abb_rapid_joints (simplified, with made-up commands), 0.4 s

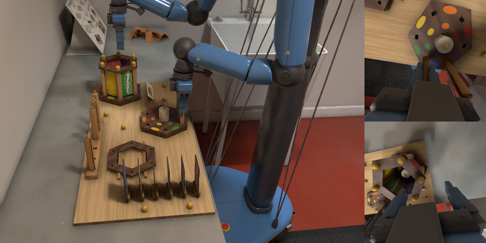R joints 5 17 98 0 -114 -5, 521 -255 215, 0 0 -100, 0 -100 0, 94. L joints -30 -15 112 0 -97 30, 306 85 101, 0 0 -100, 0 -100 0, 18. Torso joints 816. Base. Camera 457 1041 726, -13 -81 -58, -99 13 4
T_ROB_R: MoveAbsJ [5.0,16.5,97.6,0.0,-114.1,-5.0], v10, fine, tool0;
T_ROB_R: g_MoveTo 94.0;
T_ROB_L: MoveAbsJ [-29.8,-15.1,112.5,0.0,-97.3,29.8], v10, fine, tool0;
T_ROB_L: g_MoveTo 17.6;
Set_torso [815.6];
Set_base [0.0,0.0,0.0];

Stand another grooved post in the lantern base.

T_ROB_R: MoveAbsJ [5.0,16.6,97.7,0.0,-114.2,-5.0], v10, fine, tool0;
T_ROB_L: MoveAbsJ [-30.0,-15.1,112.4,0.0,-97.2,30.2], v10, fine, tool0;
T_ROB_L: g_MoveTo 31.6;
Set_base [0.0,0.1,0.0];
